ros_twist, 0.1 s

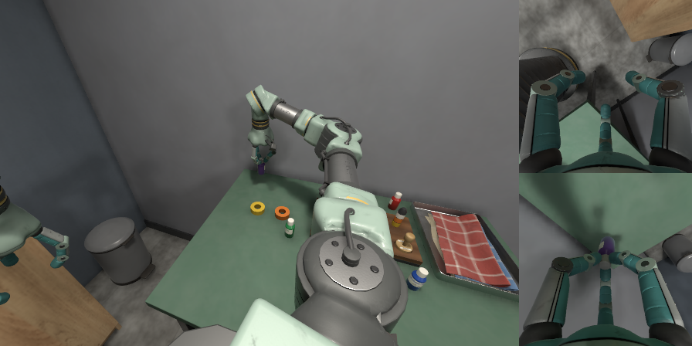R 403 -681 124, 5 -14 -99, 90 44 -2, 14, tips 0 -15 146, 13 7 146, -13 8 146. L 532 -41 183, 16 13 -98, 98 6 17, 67, tips 0 41 146, 36 -21 147, -36 -21 146. Base. Head -60 34. Camera 69 -81 534, 41 -71 -57, -87 -50 0

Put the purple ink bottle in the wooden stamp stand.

right_twist: {linear: {x: -0.159, y: 0.018, z: -0.004}, angular: {x: -0.03, y: 0.00, z: -0.38}}
right_gripper: {position: 0.001}
right_thumb: {thumb_x: 0.000, thumb_y: 0.010, thumb_z: 0.000}
right_index: {index_x: -0.011, index_y: -0.010, index_z: -0.010}
right_middle: {middle_x: 0.010, middle_y: -0.010, middle_z: -0.010}
left_twist: {linear: {x: 0.000, y: 0.000, z: 0.000}, angular: {x: 0.00, y: 0.00, z: 0.00}}
left_gripper: {position: 0.067}
left_thumb: {thumb_x: 0.000, thumb_y: 0.000, thumb_z: 0.000}
left_index: {index_x: 0.000, index_y: 0.000, index_z: 0.000}
left_middle: {middle_x: 0.000, middle_y: 0.000, middle_z: 0.000}
cmd_vel: {linear: {x: 0.000, y: 0.000}, angular: {z: 0.00}}
head: {pan: 0.00, tilt: 0.00}
